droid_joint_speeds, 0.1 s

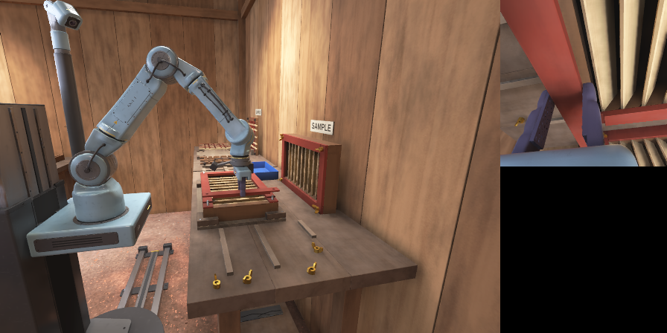R joints -3 33 -16 108 1 48 -34, 540 -80 119, 0 0 -100, 0 100 0, 33. Torso joints 498. Base. Camera 403 -864 391, 21 95 -23, 98 -21 0

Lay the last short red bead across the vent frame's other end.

[-0.07, 0.04, 0.02, 0.05, 0.05, -0.11, 0.09, 0.98, 0.004, 0.000, 0.000, 0.00]
